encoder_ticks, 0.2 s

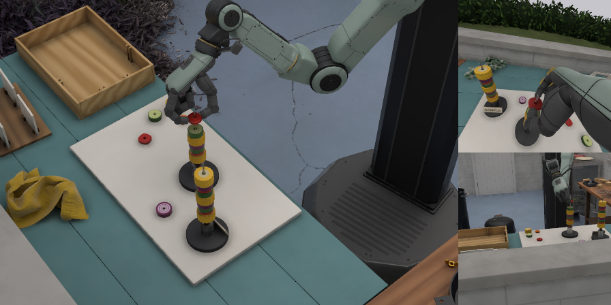R joints 39 29 108 26 -99 12, 622 -272 975, 21 37 -90, 87 -50 -1, 17, tips 23 30 129, 23 79 131, 8 53 80, -13 50 71. Torso joints 576. Camera 1543 618 2275, -51 -43 -74, -64 77 -1
2496,2375,3278,2345,917,2190,17,23,30,129,23,79,131,8,53,80,-13,50,71,576

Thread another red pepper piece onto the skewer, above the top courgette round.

2497,2347,3266,2343,956,2171,14,22,32,128,24,75,129,8,53,80,-13,50,71,576
